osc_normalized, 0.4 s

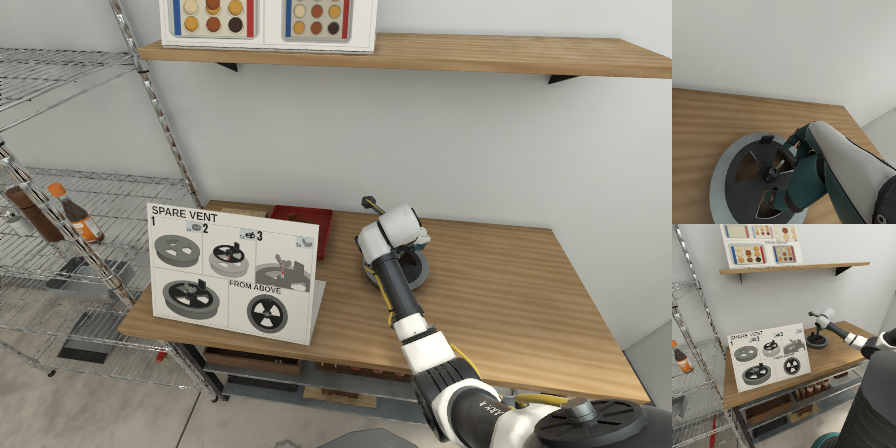R 518 -392 100, 16 7 -99, 41 -91 0, 44, tips 14 6 125, 15 88 126, 6 44 73, -9 39 64, -22 39 59. Base. Camera 69 -34 702, 68 -26 -68, -36 -93 0

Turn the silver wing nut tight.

[-0.109, 0.044, 0.411, -0.001, 0.001, 0.015, -0.46, 0.002, -0.016, 0.000, -0.002, 0.016, -0.003, 0.000, -0.001, 0.006, 0.000, 0.000, 0.008, 0.000, 0.000, 0.000, 0.000, 0.000, 0.000]
